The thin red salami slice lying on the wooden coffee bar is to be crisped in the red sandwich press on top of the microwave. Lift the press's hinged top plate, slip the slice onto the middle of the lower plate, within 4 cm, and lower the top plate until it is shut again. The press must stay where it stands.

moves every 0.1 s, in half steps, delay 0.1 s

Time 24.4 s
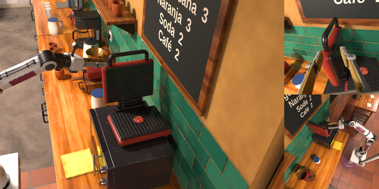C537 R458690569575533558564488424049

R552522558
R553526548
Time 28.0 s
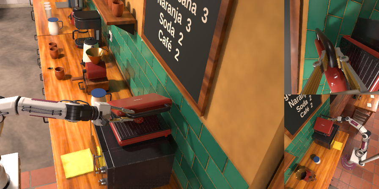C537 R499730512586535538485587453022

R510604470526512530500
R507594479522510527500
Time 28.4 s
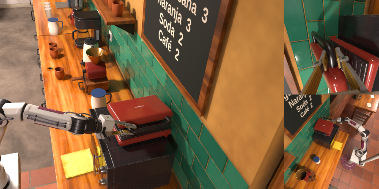C537 R502747506582542539467590471022

R501548498508504513500
R497532501503502510500
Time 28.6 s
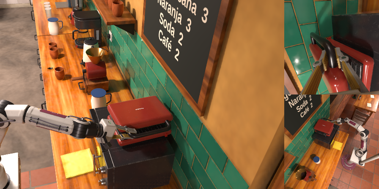C537 R502752505581544539462590477022

R497524503502500507504
R497518503500500506500
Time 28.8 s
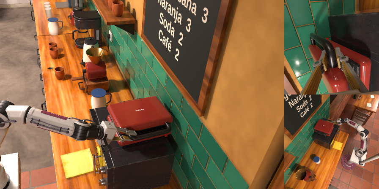C537 R502755505580546539459589480022

R497514503499498504500
R496512505499498504500
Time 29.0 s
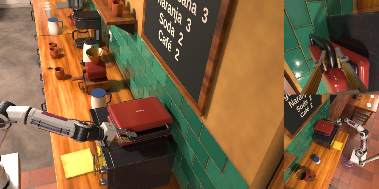C537 R502757505579546540458589481022

R498510506
R498510506497498503500
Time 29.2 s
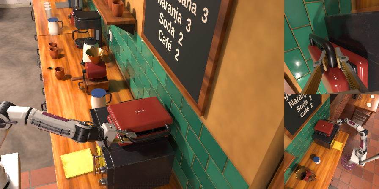C537 R502758505579547540457588482021

R498508506497500503527
R498506506
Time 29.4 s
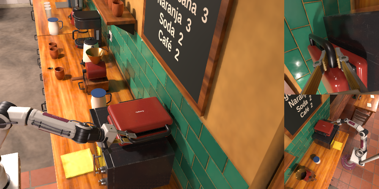C537 R502759505578547541456588483022

hold
hold
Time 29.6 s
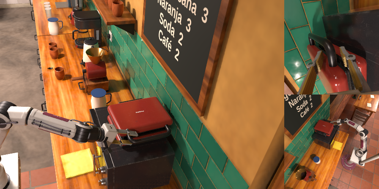C537 R502759505578548540455588482049

hold
hold
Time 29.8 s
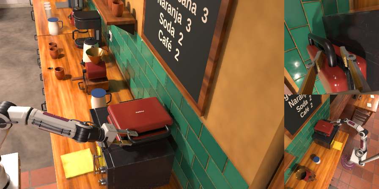C537 R502759505578548540455587482049

R483488488
R463476472500498500505
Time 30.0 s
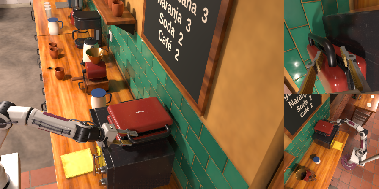C537 R502759505578548540455587481049

R438458453
R424448444500498500521
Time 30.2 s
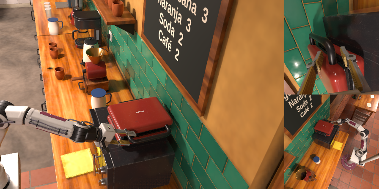C537 R499757503578548540455588481049

R413438440
R410432442500500500534
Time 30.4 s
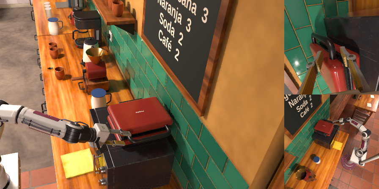C537 R492752498578548541456588481052

R414436449
R425442455499500502507
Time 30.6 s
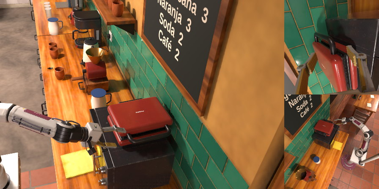C537 R484746493578548541456588481083

R438454466
R452464473
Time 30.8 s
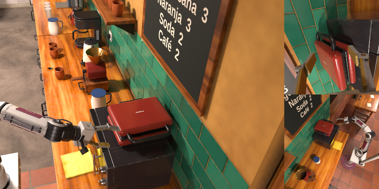C537 R478742489578548540456588481090

R470478483
hold
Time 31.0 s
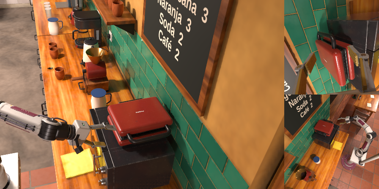C537 R474739487578548540456588481090

hold
hold
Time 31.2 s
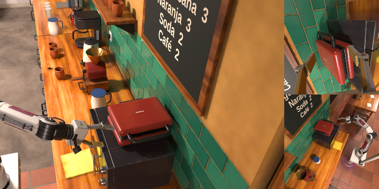C537 R473738486578548540455587481090

hold
hold
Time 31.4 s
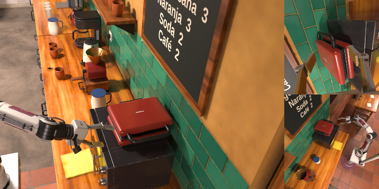C537 R473738486578548540455587481090

hold
hold
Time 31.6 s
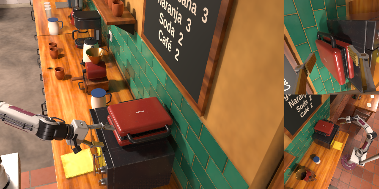C537 R473738486578548540455587481090

hold
hold
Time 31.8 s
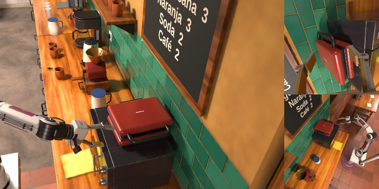C537 R473738486578548540455587481090

hold
hold
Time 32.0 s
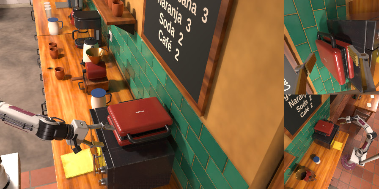C537 R473738486578548540455587481090

hold
hold
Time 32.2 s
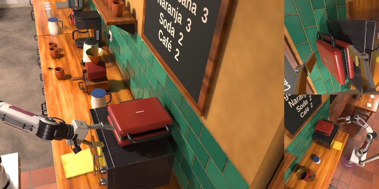C537 R473738486578548540455587481090

hold
hold
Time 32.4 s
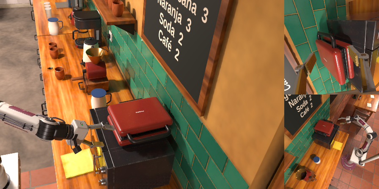C537 R473738486578548540455587481090

done
